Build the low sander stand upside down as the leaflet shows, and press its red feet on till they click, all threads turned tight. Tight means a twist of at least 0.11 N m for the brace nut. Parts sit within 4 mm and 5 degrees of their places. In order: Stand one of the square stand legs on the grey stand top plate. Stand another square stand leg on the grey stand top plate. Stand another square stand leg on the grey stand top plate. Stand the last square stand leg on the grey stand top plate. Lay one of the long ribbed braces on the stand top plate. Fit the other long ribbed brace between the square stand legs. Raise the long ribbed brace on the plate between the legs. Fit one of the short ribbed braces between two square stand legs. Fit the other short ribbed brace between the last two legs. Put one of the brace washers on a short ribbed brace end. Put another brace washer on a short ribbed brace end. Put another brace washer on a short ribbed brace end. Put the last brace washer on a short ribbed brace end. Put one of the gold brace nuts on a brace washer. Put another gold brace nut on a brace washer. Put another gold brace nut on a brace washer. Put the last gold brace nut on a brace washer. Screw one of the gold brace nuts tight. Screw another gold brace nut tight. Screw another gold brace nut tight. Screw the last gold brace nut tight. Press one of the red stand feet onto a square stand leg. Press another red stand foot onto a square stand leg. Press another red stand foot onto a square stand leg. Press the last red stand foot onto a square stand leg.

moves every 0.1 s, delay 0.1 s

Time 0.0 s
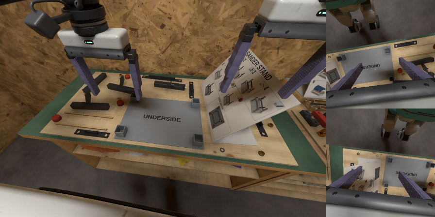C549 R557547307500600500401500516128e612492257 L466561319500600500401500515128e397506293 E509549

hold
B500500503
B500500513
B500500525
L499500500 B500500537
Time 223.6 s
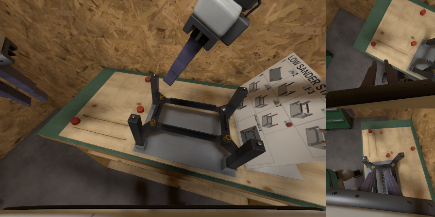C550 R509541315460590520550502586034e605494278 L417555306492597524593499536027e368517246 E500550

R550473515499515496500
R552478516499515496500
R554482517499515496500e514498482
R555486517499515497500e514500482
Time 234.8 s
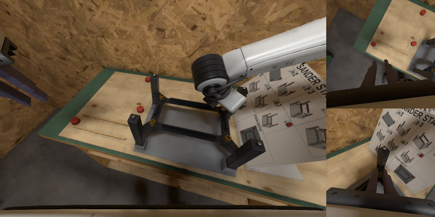C550 R564583327557574535552500414016e592501290 L417555306492597524593499536027e367517246 E500550

R500502500
R500503500
R500504500
R500504500
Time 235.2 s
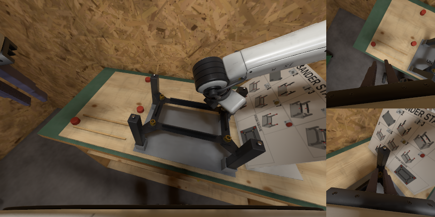C550 R564584327557574535552500415016e592501290 L417555306492597524593499536027e368517246 E500550

R500503500
hold
hold
R500501500
R500500500500500500511
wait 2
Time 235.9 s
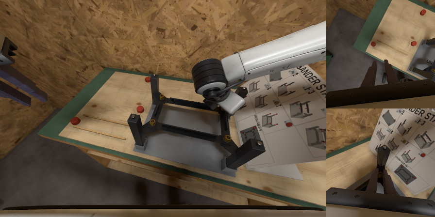C550 R564585327558574535552500415016e591502291 L417555306492597524593499536027e368517246 E500550

hold
hold
hold
R500498500e498496499 L503500500
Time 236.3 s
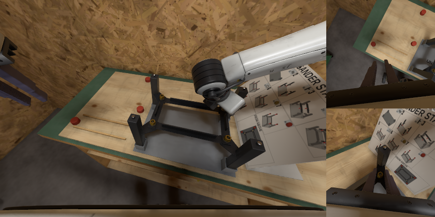C550 R564585327558574535552500415027e591502291 L417555306492597524593499536027e368517246 E500550

R500492500 L515503501499500500500
R500484500498498500500 L530504501498501500500
R500482500487486497500 L544500502497501499500
R500483500477473493500 L552494502497501499500
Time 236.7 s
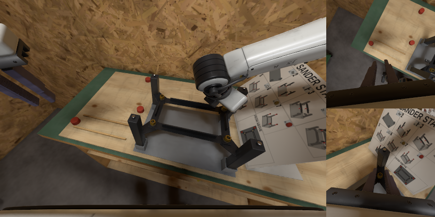C550 R564581327557574535553499415027e592499289 L423556307492597522594499535027e370513251 E500550

R500485500473466492500 L555490502496501499500e531469537
R500487500472464492500 L554488502496502498500e535469533
R499489500473462492500 L554486502496502498500
R499490500474461493500 L554487502495502498500
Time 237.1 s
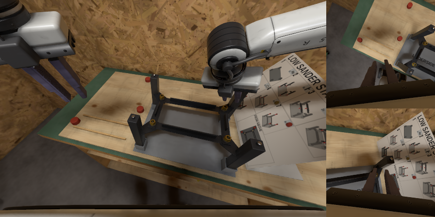C550 R564575327550581530583466456027e598496284 L447552308494598517594500534027e383500267 E500550

R500492500475461494500 L555492502495502498500
R500493500476460495500e511501492 L555497502495502498500
R499494500477458495500e511501492 L552508502495502497500
R499494500478457496500e510503494 L547521502495502497500
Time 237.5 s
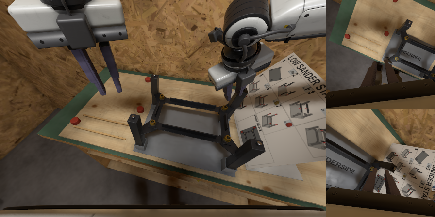C550 R564571327542587526587453516027e604496280 L468548308496599510595501531027e403492281 E500550

R499495500479457496500 L538535502496501498500
R499497500480456497500 L528545501497501498500
R499499500481455498500 L517551501498501498500
R499500499482455498500 L510552501498501499500e506520512
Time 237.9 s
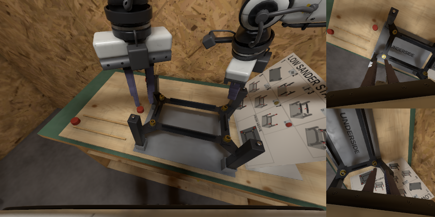C550 R563569327531593519545468584027e608499278 L489563309499600502596501529027e417496291 E500550

R500501500484454499500 L505544500499501499500
R500502500485454500500e508507497 L501533500
R499503499486453501500 L500518500
R499505499487453502500
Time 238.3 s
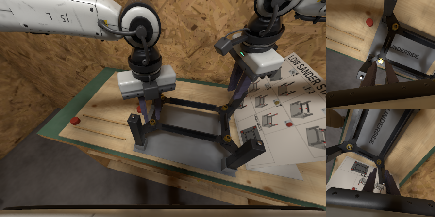C550 R563569327520597513478492597027e612503277 L492582309500600500596500528027e419503295 E500550

R499509500489453502500
R499512500491452503500e506512499
R499516500492452504500e507513498
R500520499492454505500e508517499
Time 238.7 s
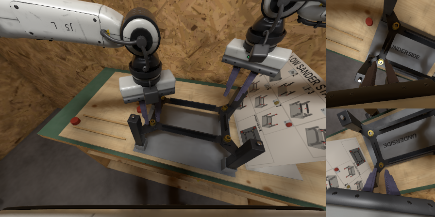C550 R562573327509599506419504558027e615508276 L492583309500600500596500528027e419504295 E500550

R500523500494461505500e506515500
R499522500497471504500
R499513500499484502500
R500504500
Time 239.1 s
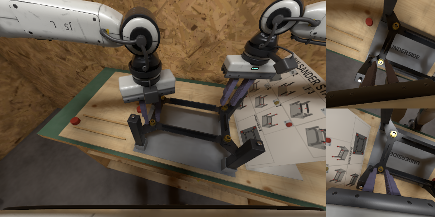C550 R562582326500600500400500503027e618515276 L492583309500600500596500528027e419504295 E500550

hold
hold
R500503499 L500502500499481500500
R501507498 L500505500499461500500
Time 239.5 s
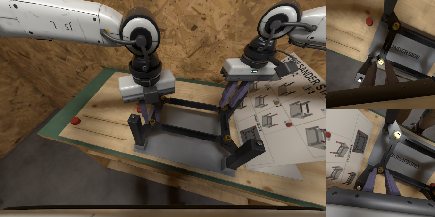C550 R562583326500600500400500498027e618515276 L492583309500600500596500528027e419504295 E500550

R501508499500500499500 L500505500500455500500
R500507500 L500505500500455500500
R500504500 L500505500500455500500
R500502500500500500485 L500505500500458500485
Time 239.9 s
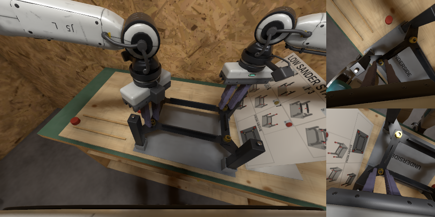C550 R562586326501600500400501498027e618516276 L492585309500600500560500580027e420502295 E500550

L500503500500474500500
L500501500500491500500
hold
hold
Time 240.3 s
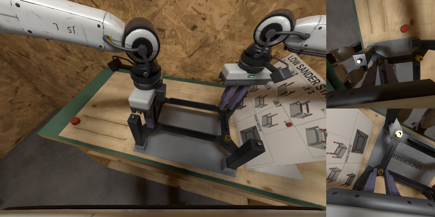C550 R562587326501600500400501498016e618517277 L492587309500600500523500597017e421500294 E500550

hold
R500500500500504500494 L500500500500504500494
R500500500500523500500 L500500500500524500500
R500500500501544500500 L500500500500546500500
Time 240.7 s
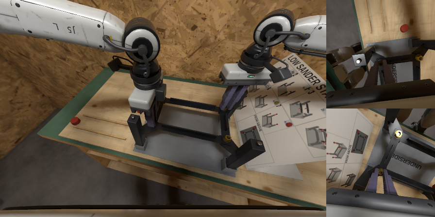C550 R562587326501600500400501501016e618517277 L492587309500600500526500597016e421500294 E500550

R500500500501554500500e500495498 L499501500500555500500e497509503
R500500500500556501500 L499501500500556500500
R500500500500556501500 L500501500500556500500
R500500500500555500500e500496499 L500501500500557500500
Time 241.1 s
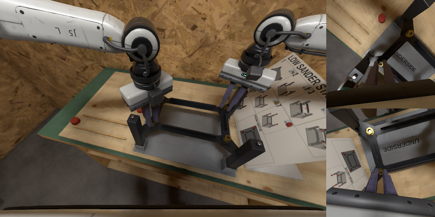C550 R562587326500600500428500569016e618515276 L492587309500600500586500551016e419504296 E500550

R500500500500555500500 L500501500500557500500
R500500500501556500500e499494499 L500501500500556499500
R500500500501556500500 L500501500500556499500
R500500500500555500500 L500501500500557499500
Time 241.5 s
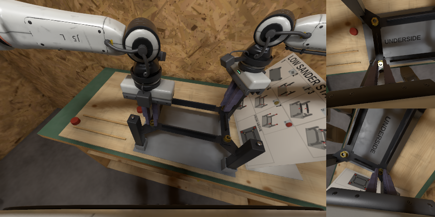C550 R562587326500600500505500600016e618514276 L492587309500600499595500467016e418509297 E500550

R500500500500555500500e499495499 L500501500500557500500
R500500500500556500500 L500501500500556499500e498506501
R500500500500556500500 L500501500500556499500
R500500500500556500500 L500501500500557499500
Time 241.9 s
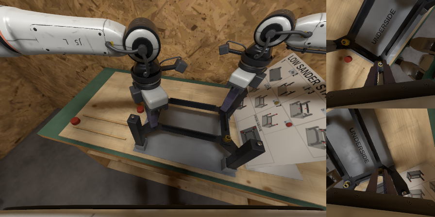C550 R562587326500600500578500562016e618511276 L492587309500600499536499407016e418513298 E500550

R500500500500556500500e498493499 L499501500500557500500
R500500500500555500500 L499501500500556500500
R500500500500555500500 L500501500500556499500
R500500500500556499500 L500501500500557500500
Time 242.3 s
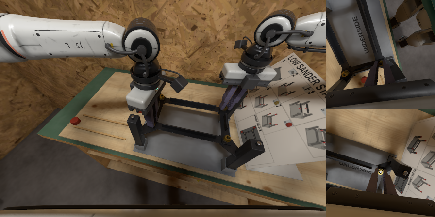C550 R562587326500600500598500482016e617509275 L492587309500600499452499412016e418517299 E500550

R500500500500556499500e497492500 L500501500501557500500e500504500
R500500500500555500500 L500501500501556499500
R500500500500555500500 L499501500500556500500
R500500500500556500500e497492499 L500501500500557500500
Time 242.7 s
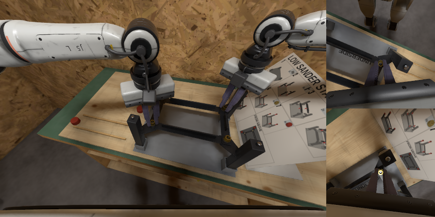C550 R562587326500600500560500420016e616507275 L492587309500600500405500469016e417520299 E500550

R500500500500556500500 L500501500500557500500
R500500500500552500500 L500501500500556500500
R501500500500532500500 L500501500500556500500e499502500
L500501500500553500500
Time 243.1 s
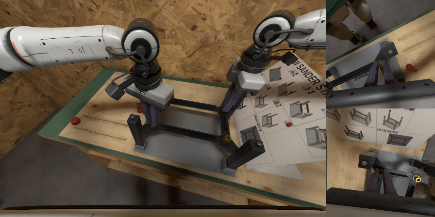C550 R562587326500600500470500404016e615504275 L492587309500600499421500562016e417523300 E500550

L500501500500533500500
R500500500
hold
L500501500500500500500
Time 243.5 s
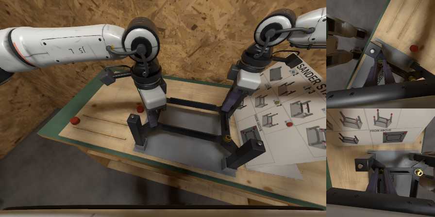C550 R562587326500600500462500408016e615504274 L492587309500600499461501592016e418523300 E500550

hold
hold
R500500500500500500511 L500501500500499500511
hold
hold
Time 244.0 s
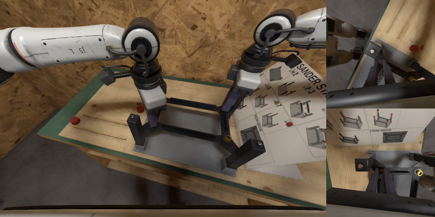C550 R562587326500600500462500408016e615504275 L492587309500600499461501592018e418523300 E500550

hold
hold
hold
R500500500500496500500 L500499500500496500500
R500500500500476500500e500500501 L500499500501476499500
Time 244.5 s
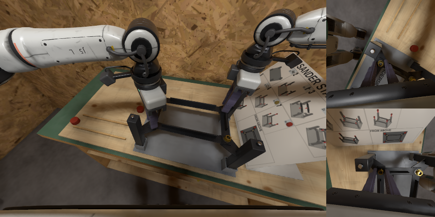C550 R562587326500600500462500408027e615504274 L492587309500600499461501592027e418523300 E500550

R501500500499455500500 L500500501501455499500
R500500500500445500500 L500500500500445500500
R500501500500443500500 L500500500499443500500
R500500500500443500500e501505501 L500500500500443500500
